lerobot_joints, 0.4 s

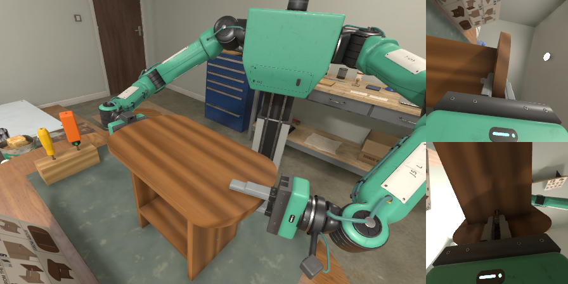R joints 25 52 -30 89 -33 54 90, 625 -273 442, 33 94 1, -94 33 1, 13. L joints 84 24 -113 58 25 58 -29, 741 15 471, 3 -100 0, 0 0 100, 18. Torso joints 812. Base. Camera 1054 76 772, -80 -29 -53, -38 92 6
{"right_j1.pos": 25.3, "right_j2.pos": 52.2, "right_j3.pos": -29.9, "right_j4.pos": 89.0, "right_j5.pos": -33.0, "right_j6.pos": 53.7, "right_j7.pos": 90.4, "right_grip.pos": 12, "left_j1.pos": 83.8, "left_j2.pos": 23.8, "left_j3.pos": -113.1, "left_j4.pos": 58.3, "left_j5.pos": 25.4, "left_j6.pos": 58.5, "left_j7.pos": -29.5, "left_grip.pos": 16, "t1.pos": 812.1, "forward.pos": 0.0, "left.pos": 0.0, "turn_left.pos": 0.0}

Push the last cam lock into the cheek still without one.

{"right_j1.pos": 25.3, "right_j2.pos": 50.8, "right_j3.pos": -30.3, "right_j4.pos": 89.4, "right_j5.pos": -35.7, "right_j6.pos": 52.1, "right_j7.pos": 91.3, "right_grip.pos": 8, "left_j1.pos": 83.3, "left_j2.pos": 23.5, "left_j3.pos": -113.1, "left_j4.pos": 57.7, "left_j5.pos": 25.4, "left_j6.pos": 58.8, "left_j7.pos": -29.7, "left_grip.pos": 0, "t1.pos": 812.5, "forward.pos": 0.0, "left.pos": 0.0, "turn_left.pos": 0.0}
